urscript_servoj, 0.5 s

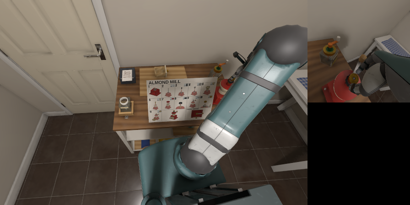R joints 50 33 99 19 25, 462 -442 1087, 14 23 -96, 33 -93 -17, 19, tips 14 23 124, 16 70 125, 6 43 66. Torso joints 766. Base. Head -12 58. Camera 7 159 1702, 51 -10 -85, -20 -98 0
servoj([0.8797, 0.5726, 1.7340, 0.3243, 0.4372])
rq_move(206)
set_thumb([0.014, 0.023, 0.124])
set_index([0.016, 0.070, 0.125])
set_middle([0.006, 0.043, 0.066])
set_torso([0.766])
set_base([0.000, 0.000, 0.0000])
set_head([-0.2016, 1.0194])

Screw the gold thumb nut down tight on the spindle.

servoj([0.8792, 0.5457, 1.7250, 0.3606, 0.4372])
rq_move(201)
set_thumb([0.014, 0.022, 0.124])
set_index([0.015, 0.071, 0.125])
set_middle([0.006, 0.043, 0.073])
set_base([0.000, 0.000, 0.0003])
set_head([-0.1996, 1.0200])
